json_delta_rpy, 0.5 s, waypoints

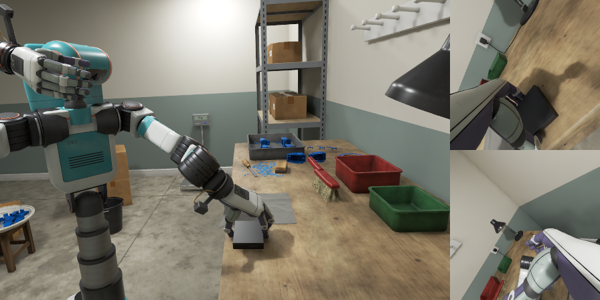R 479 -86 422, 24 95 -20, 91 -29 -30, 93, tips 15 -10 122, 21 103 119, 4 105 123, -13 105 119, -28 101 98. L 684 179 15, -21 22 -95, -72 -70 0, 69, tips 15 -4 122, 21 -88 123, 4 -88 123, -12 -88 120, -28 -88 104. Camera 1157 -298 391, -73 64 -24, 67 74 -5

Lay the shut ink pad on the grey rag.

{"right": {"position": {"x": -0.1, "y": 0.8, "z": -0.6}}, "left": {"position": {"x": -0.4, "y": 0.2, "z": -0.3}, "rotation": {"roll": 0.3, "pitch": 0.1, "yaw": 0.0}, "grip": 0.56, "thumb": {"thumb_x": 2.3, "thumb_y": -31.8, "thumb_z": -4.8}, "index": {"index_x": -0.8, "index_y": 20.7, "index_z": -0.8}, "middle": {"middle_x": 0.0, "middle_y": 6.0, "middle_z": -0.6}, "ring": {"ring_x": 0.0, "ring_y": 4.8, "ring_z": 0.0}, "little": {"little_x": 0.0, "little_y": 3.7, "little_z": 1.2}}}
